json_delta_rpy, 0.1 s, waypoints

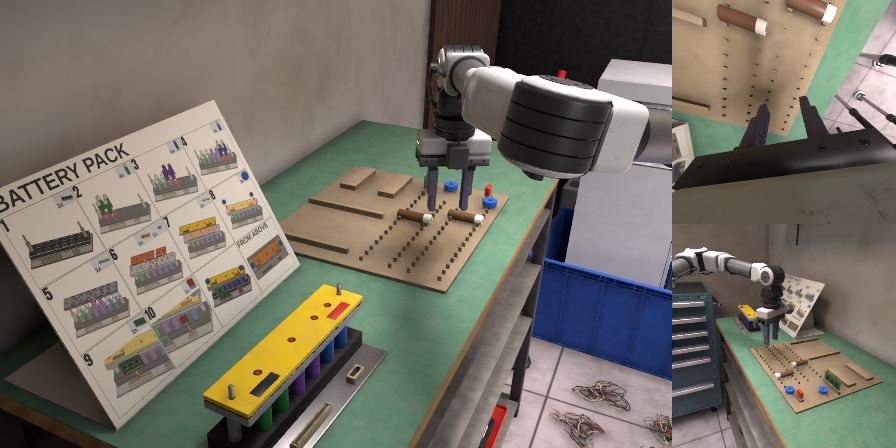R 634 -60 97, 1 0 -100, -91 -41 0, 42. Base. Camera 445 924 557, 33 -83 -45, -93 -37 0

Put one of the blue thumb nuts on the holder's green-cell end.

{"arm": {"position": {"x": -9.6, "y": -42.0, "z": -2.5}, "rotation": {"roll": -0.2, "pitch": -0.3, "yaw": 3.2}}, "base": {"forward": -0.3, "left": 0.1, "turn_left": 0.0}}
